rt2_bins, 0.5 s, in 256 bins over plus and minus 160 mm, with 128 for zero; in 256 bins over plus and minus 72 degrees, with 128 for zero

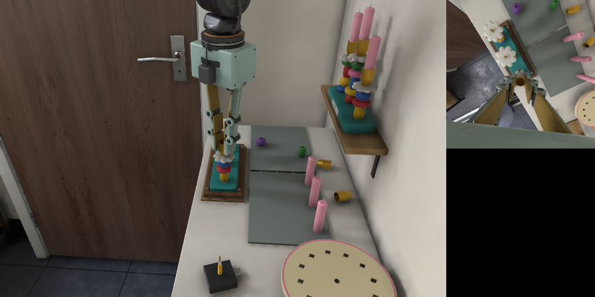R 650 474 146, 0 0 -100, 80 -60 0, 25. Base. Camera 711 -254 599, -7 84 -54, 100 8 -1

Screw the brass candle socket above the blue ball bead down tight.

0 128 127 128 128 128 125 202 128 128 128
